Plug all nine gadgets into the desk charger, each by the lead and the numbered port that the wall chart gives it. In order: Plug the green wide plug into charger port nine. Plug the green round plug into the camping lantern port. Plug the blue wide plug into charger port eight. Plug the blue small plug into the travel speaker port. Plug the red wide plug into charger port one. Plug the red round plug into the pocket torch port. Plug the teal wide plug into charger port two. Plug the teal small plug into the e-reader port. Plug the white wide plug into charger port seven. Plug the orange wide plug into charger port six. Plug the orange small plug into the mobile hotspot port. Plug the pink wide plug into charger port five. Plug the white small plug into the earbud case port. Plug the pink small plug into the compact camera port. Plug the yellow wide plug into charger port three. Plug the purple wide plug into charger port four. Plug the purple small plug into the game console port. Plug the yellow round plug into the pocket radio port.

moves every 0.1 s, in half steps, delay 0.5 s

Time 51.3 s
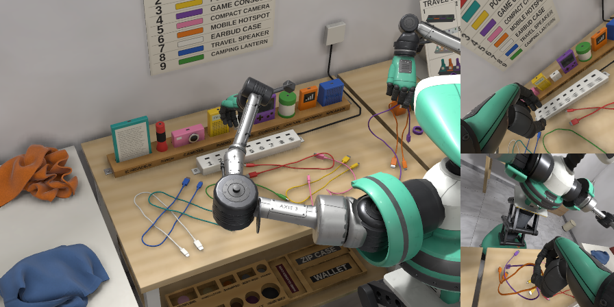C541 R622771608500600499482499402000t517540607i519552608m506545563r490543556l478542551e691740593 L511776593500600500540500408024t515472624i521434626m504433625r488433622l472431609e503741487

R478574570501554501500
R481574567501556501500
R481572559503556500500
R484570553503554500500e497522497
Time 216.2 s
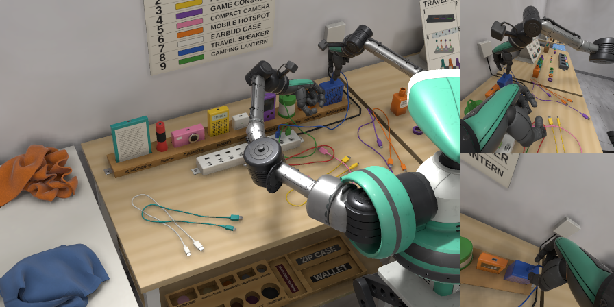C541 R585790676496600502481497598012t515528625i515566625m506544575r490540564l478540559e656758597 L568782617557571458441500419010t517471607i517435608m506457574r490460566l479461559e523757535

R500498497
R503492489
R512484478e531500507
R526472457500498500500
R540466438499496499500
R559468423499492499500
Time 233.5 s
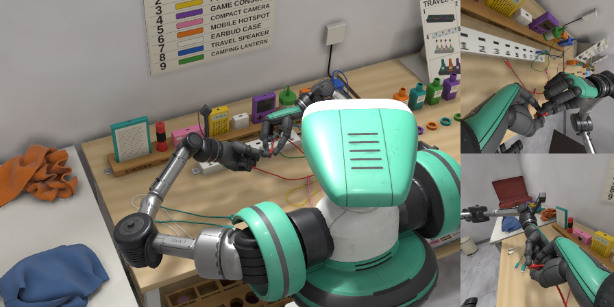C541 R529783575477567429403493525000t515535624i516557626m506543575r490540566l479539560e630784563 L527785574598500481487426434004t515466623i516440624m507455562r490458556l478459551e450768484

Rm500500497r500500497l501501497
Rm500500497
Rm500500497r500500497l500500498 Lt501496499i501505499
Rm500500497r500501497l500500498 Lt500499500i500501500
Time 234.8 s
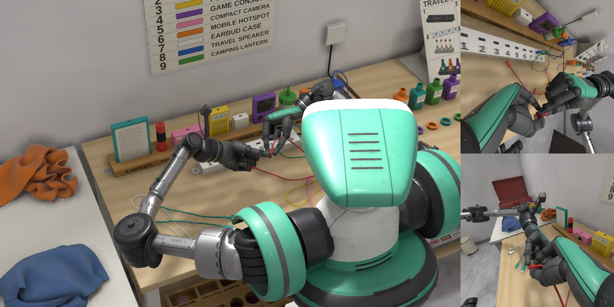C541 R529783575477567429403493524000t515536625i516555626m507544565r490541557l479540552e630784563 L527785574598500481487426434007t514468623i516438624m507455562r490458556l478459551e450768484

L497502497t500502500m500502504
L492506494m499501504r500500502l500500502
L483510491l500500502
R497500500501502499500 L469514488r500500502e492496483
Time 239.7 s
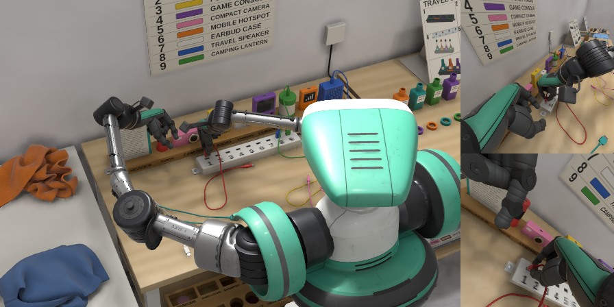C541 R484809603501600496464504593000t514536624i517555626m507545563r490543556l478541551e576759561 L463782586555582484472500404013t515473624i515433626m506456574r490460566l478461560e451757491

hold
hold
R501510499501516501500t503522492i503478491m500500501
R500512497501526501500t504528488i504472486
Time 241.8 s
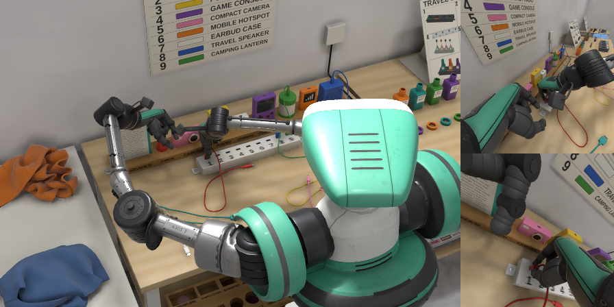C541 R484812603499600497478502598000t513537624i516554625m507545564r490542557l478541552e573758559 L463782586555582484472500404013t515473624i515433626m506456574r490460566l478461560e451757491

R506454486t500501500i500499500m500500502r500500502l501500502
R514448474m500500502r500500502e522474518
R530446464
R549448462500498497500m500500501l500499501
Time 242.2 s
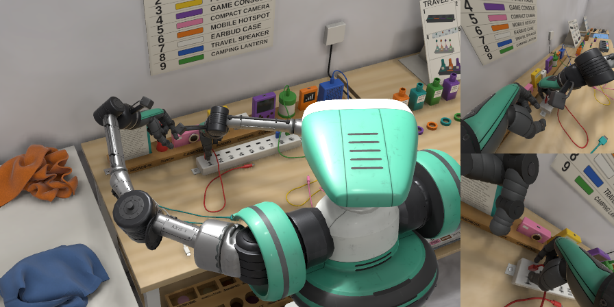C541 R484811603499600497478503597012t515528625i515566626m507544571r490541563l478540556e574757560 L463782586555582484472500404013t515473624i515433626m506456574r490460566l478461560e451757491

R572454474499496499500
R590460491500494500500
R607468512500492500500e609490538
R615472527500490497500e618490530
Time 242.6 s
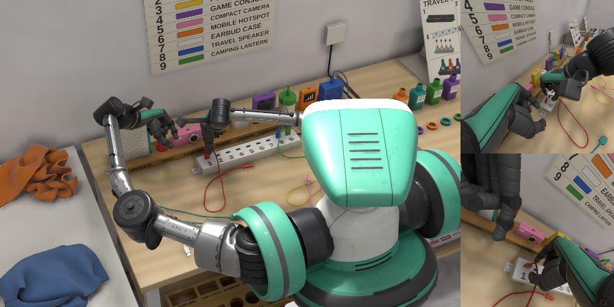C541 R486801600499600497478502597012t515528624i515566625m506543574r490540566l479540559e576754562 L463782586555582484472500404013t515473624i515433626m506456574r490460566l478461560e451757491

R619474534499490499500e621492521
R619474534499492499500e621494510
R619474534500492500500e620494500
R619474534501490499500e618494489
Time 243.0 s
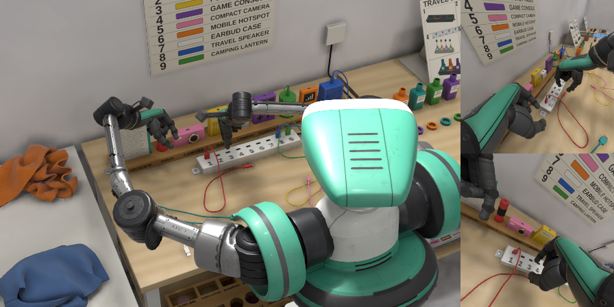C541 R501793595499600498475501597011t515528624i515565625m506543574r490540566l478539559e591751569 L463782586555582484472500404013t515473624i515433626m506456574r490460566l478461560e451757491

R621476533500490497500e615496480
R618474533499490499500e609494473
R606478529500492500500e596496468
R590480526500494500500e578496469
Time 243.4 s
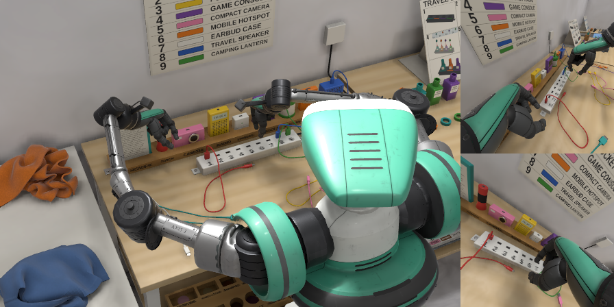C541 R525787602499600499469501595011t515528624i515565625m506543574r490540566l478539559e615749574 L463782586555582484472500404013t515473624i515433626m506456574r490460566l478461560e451757491

R566484518500496500500e553494475
R542492510499496499500
R521496505
hold
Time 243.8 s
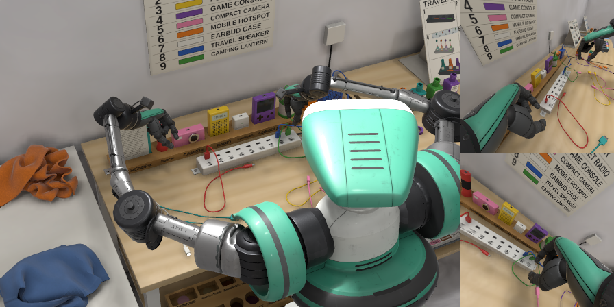C541 R549782609500600500462500593011t515528624i515565625m506543574r490540566l478539559e639748571 L463782586555582484472500404013t515473624i515433626m506456574r490460566l478461560e451757491

hold
hold
Rt500499500i500502500
Rt500490502i499512502
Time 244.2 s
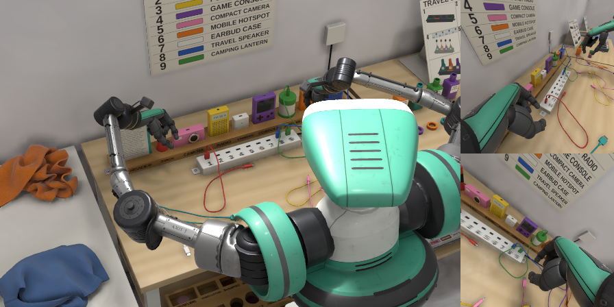C541 R561780612500600500459500591011t515528624i515565625m506543574r490540566l478539559e651747565 L463782586555582484472500404013t515473624i515433626m506456574r490460566l478461560e451757491

Rt500476502i499526502
Rt500467499i500531499
Rt500470497i501526496
hold
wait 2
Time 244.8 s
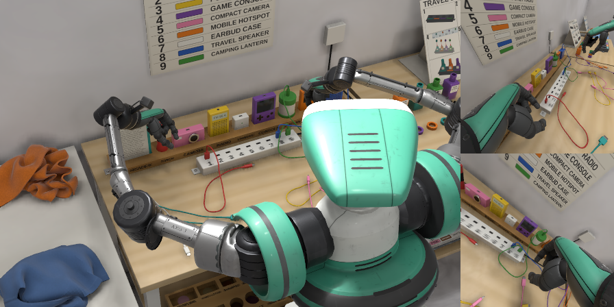C541 R561780612500600500459500591016t515526625i515569626m506543574r490540566l478539559e652747565 L463782586555582484472500404013t515473624i515433626m506456574r490460566l478461560e451757491

hold
hold
Lt500503501i500495501
Lt500514502i499483502
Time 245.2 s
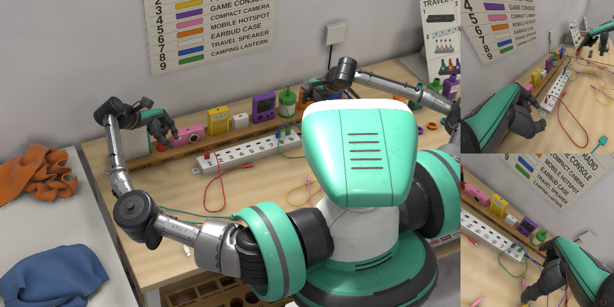C541 R561780612500600500459500591068t515490624i515603625m506543574r490540566l478539559e652747565 L463782586555582484472500404013t515473624i515433626m506456574r490460566l478461560e451757491

Lt500528501i500471500
Lt500533498i500469497
Lt501525497i501479496
hold
Lt500504499
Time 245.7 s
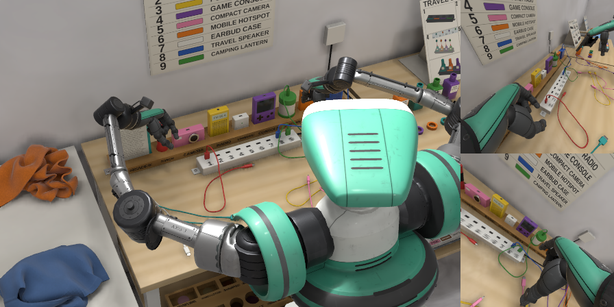C541 R561780612500600500459500591072t515488623i515605624m506543574r490540566l478539559e652747565 L463782586555582484472500404017t515475625i515430626m506456574r490460566l478461560e451757491

hold
hold
R499500499t500504501i500499500 Li500501500
R489504494500494500500t500510501i500494501 L500496494t500495501i500506501
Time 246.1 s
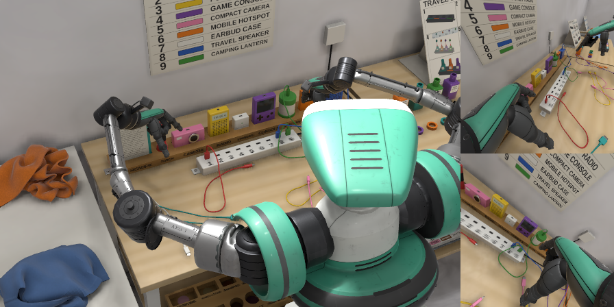C541 R561780612500600500459500591072t515488623i515605624m506543574r490540566l478539559e652747565 L463782586555582484472500404069t515510624i515396624m506456574r490460566l478461560e451757491

R474508486500486500500t500515501i500489501 L500492492499502499500t500489501i500510500
R449518474500474500500t500513498i500491500 L501484483499506496500t500489501i500508500
R426526465500464500500t500511492i500494498 L504478477497508494500t500490499i500506498
R408534454500452500500t501512484i500492490 L502474470497508494500t500490494i500508490
R397538448500446500500t501509485i501489483e444516522 L503470468497510491500t500488486i500511483e492488486
R390540444501442501500t501510490i501490484e436516522 L503468465496510490500t501489484i501510484
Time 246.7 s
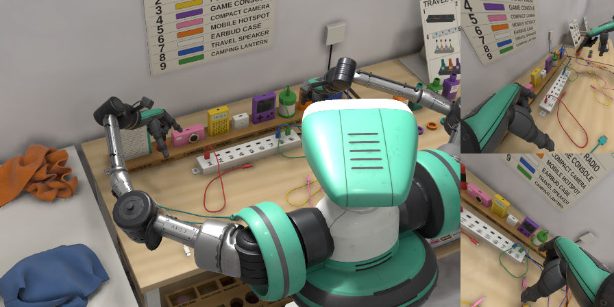C541 R560780611500600499457500590060t515495624i515598626m506543574r490540566l478539559e651748565 L463782585555582484472500404064t515509624i515403626m506456574r490460566l478461560e451757491

R387542444501442501500t501511496i501491491e426518520 L503466465496510490500t501491488i501509491
R387542444500442500500t501511499i501490498e420522517 L504468466496512493500t501489495i501510498
R387542444499442501500t501510500i502488500e413522512 L504468466496512493500t501490498i501510500
R387544444500446503500i501490500 L504468466496510490500t501491499i501505500
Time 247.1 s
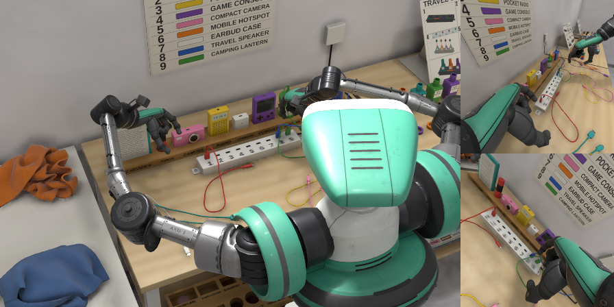C541 R544786604501600499434501575036t516513613i515584620m506543574r490540566l478539559e644750568 L464777580557579479467499406042t515493621i515416620m506456574r490460566l478461560e450756489

R390546444500454503500i500495500 L503468465496510490500t500499500i500501500
R393552444501466501500t499500500i500499500 L503468465495510491500t499502499i500503498m500500499r500500499l501500499
R397556445501476501500t499496499i500497499m500500499r500500499 L506468465495512491500t500503500i500502500m500500501r501500500l501500500
R408552451500486503500t500497500i500499500m500501500r500499500e416522483 L504472469496510493500t500497500m500500501r501500500
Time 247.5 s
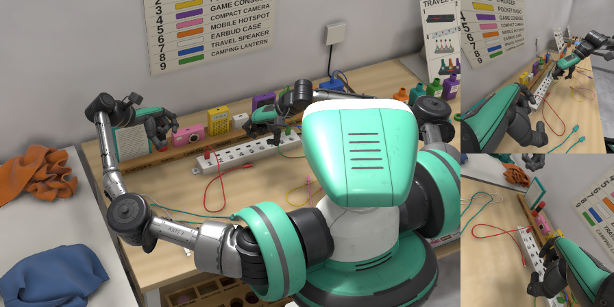C541 R522794592501600500410501543017t517526606i517571608m506543574r490540566l478539559e629754573 L465771573560575473460499408021t517479607i517429608m506456574r490460566l478461560e448754486

R424548459t501500500m500501500r500499500e428516482 L502476473497508494500r500500501
R446536471t501505499i501497499m500500499r500500499l501500499 L502482479497506494500t500498500r499500500
R464524482t500502500i500499500m500499500r500501500l501500500 L503486486499504496500t501498499i501504499m500500499r499500499l500500499
R482510492t500502499i500498499 Lt500499500i500501500m500500499r499500500l500499500
